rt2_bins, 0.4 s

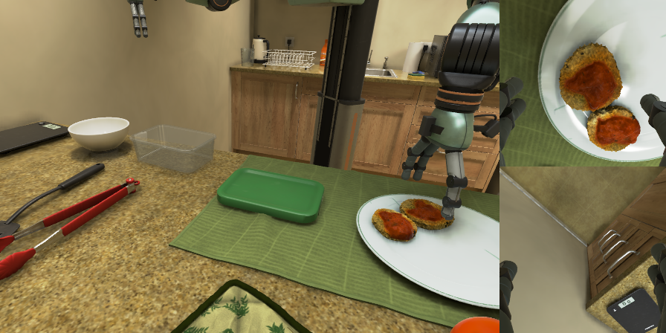R 656 -237 289, 0 0 -100, 0 100 0, 126, tips 0 -75 146, 12 74 147, -12 74 147. L 299 702 63, 0 1 -100, 49 87 1, 115, tips 0 67 145, 12 -65 147, -12 -65 147. Camera 789 971 320, -39 -81 -44, -90 43 2

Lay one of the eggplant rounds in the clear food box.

0 128 128 128 128 128 128 0 128 128 128 128 128 128 128 128 128 127 128 114 128 128 126 22 128 128 128 128 128 128 128 128 128
